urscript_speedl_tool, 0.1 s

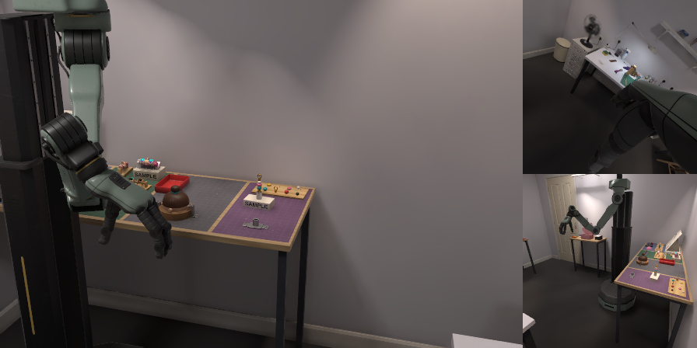R -257 526 1005, 0 100 0, 98 0 -21, 115, tips 19 -13 148, 27 125 149, 5 126 150, -16 126 145. Base. Camera 1637, 1 35 94, 100 -2 0

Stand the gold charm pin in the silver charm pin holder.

speedl(in_tool([0.000, 0.000, 0.000, 0.00, 0.00, 0.00]), a=5)
rq_move(0)
set_thumb([0.000, 0.000, 0.000])
set_index([0.000, 0.000, 0.000])
set_middle([0.000, 0.000, 0.000])
set_ring([0.000, 0.000, 0.000])
set_base([0.265, 0.001, 0.09])
